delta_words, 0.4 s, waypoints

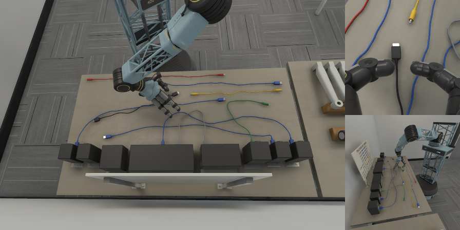R -85 924 503, 67 73 13, 29 -9 -95, 23, tips 0 -24 158, 30 123 158, 0 22 160, -30 125 157. Base. Camera 976, -7 92 38, 100 7 0

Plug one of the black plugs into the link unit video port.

R right 15 down 46 away 12 tipaway 1 ccw 1 tipleft 1 open 1t500500500i500502499m500500500r500499500 B500500500
